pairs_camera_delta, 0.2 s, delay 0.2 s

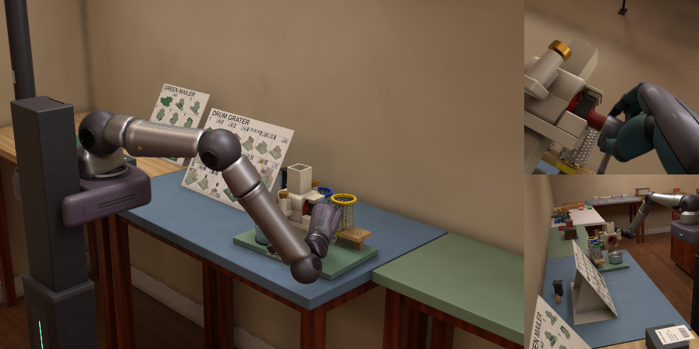R 174 105 1910, 33 -2 94, 12 -99 -6, 18, tips 15 24 124, 15 68 126, 6 46 62, -10 43 56, -22 42 50. Base. Camera 1759, 0 -95 -32

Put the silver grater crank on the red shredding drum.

position x=-3 y=-1 z=+3 grip=-15 thumb thumb_x=+2 thumb_y=+21 thumb_z=-5 index index_x=+3 index_y=-21 index_z=-7 middle middle_x=+0 middle_y=+0 middle_z=+0 ring ring_x=+0 ring_y=-1 ring_z=+0 little little_x=+0 little_y=+0 little_z=+0 | base forward=+0 left=+0 turn_left=+0.0
